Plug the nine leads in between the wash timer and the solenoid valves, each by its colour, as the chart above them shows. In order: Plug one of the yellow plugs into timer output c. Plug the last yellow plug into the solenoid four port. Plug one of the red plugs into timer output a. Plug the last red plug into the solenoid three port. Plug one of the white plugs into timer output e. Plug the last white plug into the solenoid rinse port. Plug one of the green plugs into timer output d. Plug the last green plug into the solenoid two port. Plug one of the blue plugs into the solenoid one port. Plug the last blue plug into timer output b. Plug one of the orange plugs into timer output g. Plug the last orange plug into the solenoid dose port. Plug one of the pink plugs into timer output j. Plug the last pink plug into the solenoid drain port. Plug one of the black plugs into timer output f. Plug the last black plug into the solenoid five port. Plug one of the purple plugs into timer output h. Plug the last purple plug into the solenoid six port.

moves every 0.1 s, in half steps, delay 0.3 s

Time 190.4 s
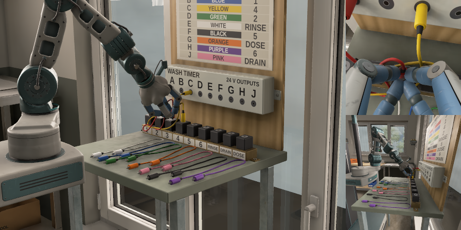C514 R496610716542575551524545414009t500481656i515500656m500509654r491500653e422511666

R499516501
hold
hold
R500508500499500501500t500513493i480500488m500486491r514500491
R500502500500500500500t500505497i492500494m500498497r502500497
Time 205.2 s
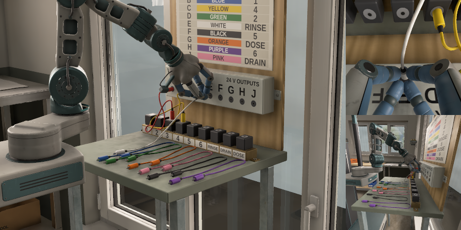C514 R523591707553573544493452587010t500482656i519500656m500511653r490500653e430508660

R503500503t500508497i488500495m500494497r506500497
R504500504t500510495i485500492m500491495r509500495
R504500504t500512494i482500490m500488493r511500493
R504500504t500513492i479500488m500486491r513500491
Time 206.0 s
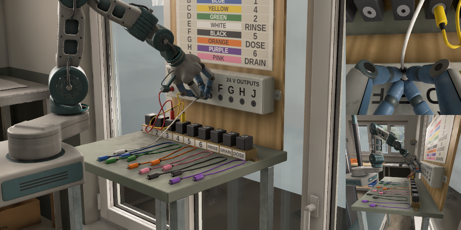C514 R524592708553573544494452587007t500483655i518500655m500510653r491500652e431508660

R504500504
R506500505
R507500507
R507500507
R507500507
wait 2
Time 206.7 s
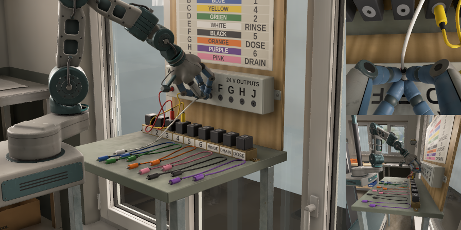C514 R524592708553573544494452588007t500484655i518500655m500510653r491500652e432508660

R509500508
R512500511
R513500512
R515500513
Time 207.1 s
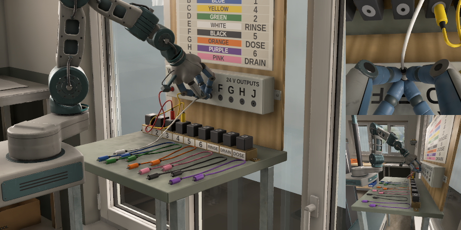C514 R525591708552573543494452588007t500484655i518500655m500510653r491500652e432508661

hold
R512502511
hold
hold
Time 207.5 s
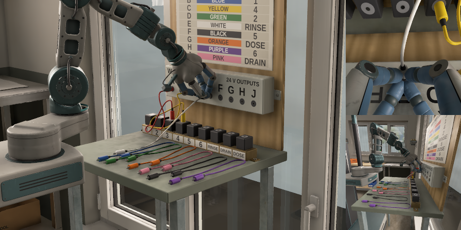C514 R526591709552573543495452588005t500485654i516500654m500510653r491500652e433508661

hold
R503500503501500499500t500512494i480500488m500485490r514500490
R500500500500502500500t500503498i491500495m500497497r502500497
Rt500492502i505500501m500511503r488500503
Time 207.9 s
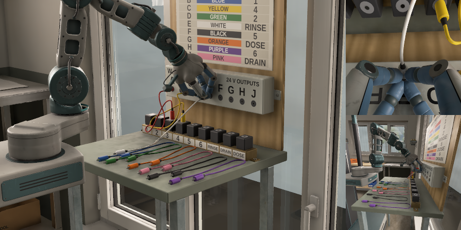C514 R526592710552573543495452588005t500485654i516500654m500510653r491500652e433508661

R499502499500500500500t500488503i510500503m500516505r483500505
R491504489501496499500t500487504i512500504
R484506485503494497500t500491502i511500503m500514504r489500503
R482510484501492499500t500498500i504500501m500512503r492500502
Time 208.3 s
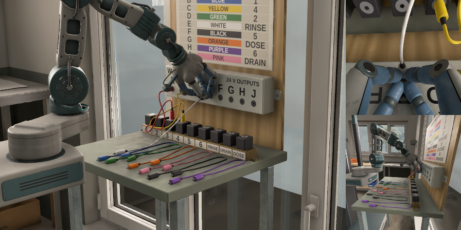C514 R526592710553574543495452588012t500482655i517500654m500513653r485500654e433508661

R487512488503492500500t500501500i499500500m500504501r497500501
R493508493t500502500i498500500m500499500r500500501
Rr501500500
hold
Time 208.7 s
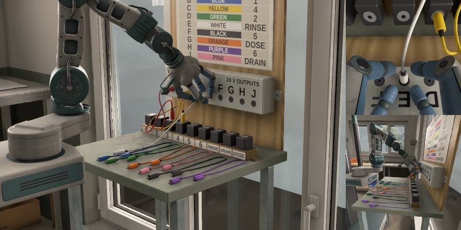C514 R523593707551572546491451587038t500472658i528500658m500529658r473500657e431508660

hold
hold
Rt500512500i488500500m500488500r512500500
Rt500504498i493500497m500494498r506500498
Rt500514493i478500489m500479490r521500490
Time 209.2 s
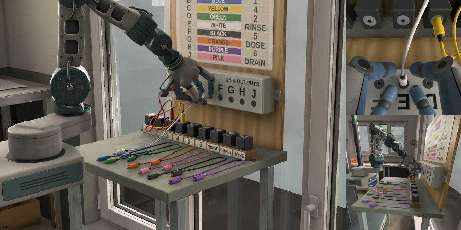C514 R522594706551572547490451586034t500473658i527500658m500527657r473500657e432508659

Rt500505500i495500500m500495500r504500500
Rt500497503i504500503m500501503r499500503
Rt500493502i508500503m500503504r496500504
Rt500506497i491500496m500493497r507500497
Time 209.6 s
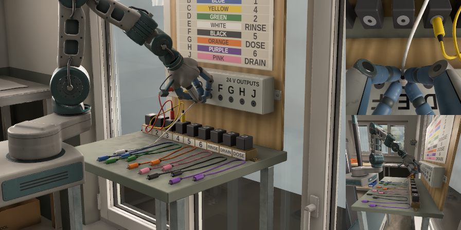C514 R522594706551572547490451586010t500484654i513500654m500512653r487500653e432508659

Rt500521489i472500483m500474483r525500483
Rt500530482i459500470m500463470r537500470
Rt500527482i462500469m500466471r533500472
Rt500524484i468500474m500470475r529500476
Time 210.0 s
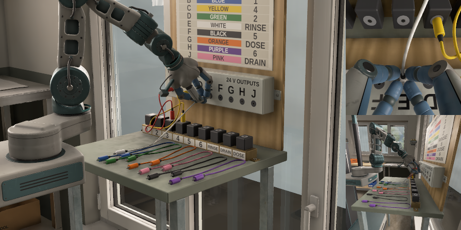C514 R522594706551572547490451586009t500483656i514500655m500511655r488500655e432508659

Ri467500473m500469474r530500475
R504500504
R507500507t500520486m500469474
R512500511i468500473r530500475
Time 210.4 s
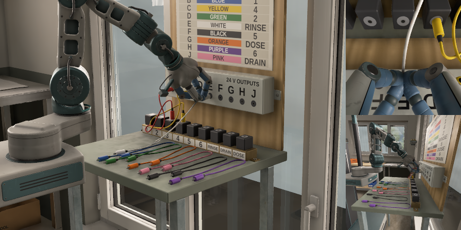C514 R522594706551572547490451586000t500490653i509500653m500508653r492500652e432508659

R516500515t500491505i507500504m500506504r494500505
R521498519t500502499i491500495m500492496r507500497
R521498519t500512493i477500485m500478485r520500486
R516500515t500515491i475500484m500478485r520500486
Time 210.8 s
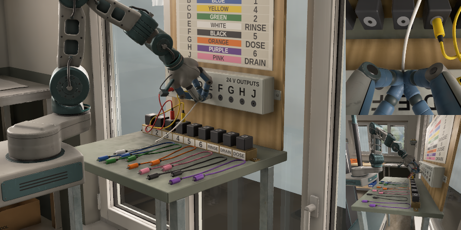C514 R522594706550573547491451587000t500490653i510500654m500509653r491500653e432508659

Ri474500484r519500487
R501496501t500517490i473500482m500479485r520500486
R495498493i472500481m500478484r521500485
R492500490t500518489i471500480m500477483r522500484
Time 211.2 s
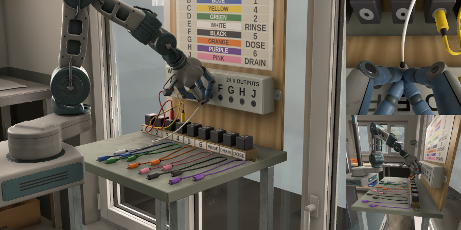C514 R525594709550573547490451587006t500484656i514500656m500509654r491500653e435508660

Rt500519489i470500480m500476483r523500484
Rt500514492i476500485m500482488r516500489
Rt500510495i483500490m500488493r510500494
hold
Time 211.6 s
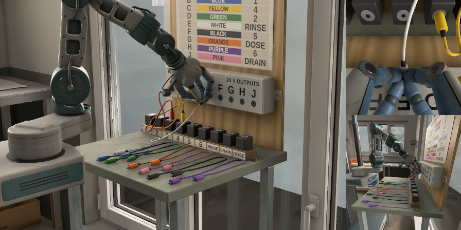C514 R524594708551572547490451586005t500484656i514500656m500509654r491500653e434508659

hold
hold
R504498504
R510498509
R513500512
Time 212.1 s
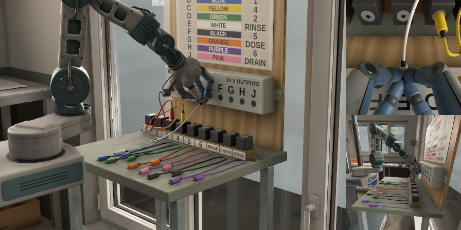C514 R524594708551572547490451586006t500484656i514500656m500509654r490500654e434508659

R512500511
R509498508t500511494i481500489m500486491r512500492
R503498503t500514493i477500486m500483489r516500490
R494498492t500516491i474500483m500479486r520500487
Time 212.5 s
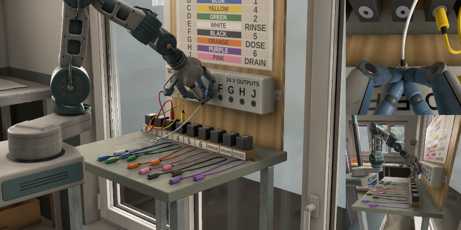C514 R525594709550572547490451586006t500484656i514500656m500509654r490500654e435508660

R485498484t500519489i470500480m500476483r523500484
R486500485t500514493i477500486m500482489r516500490
R493500493t500510495i483500490m500489493r510500494
hold
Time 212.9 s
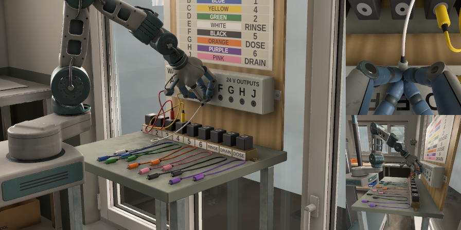C514 R525594710551572547490451586006t500484656i514500656m500509654r491500653e435508660

Ri484500491m500489493r510500494
Rt500509495
R503500503
R507500507
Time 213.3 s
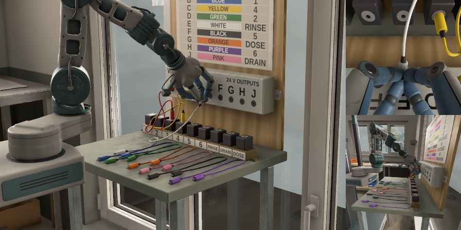C514 R523594708551572547490451586006t500484656i514500656m500509654r491500654e433508659

R510500509
R513500512
R513500512
R512500511t500510495i483500490m500487492r511500493
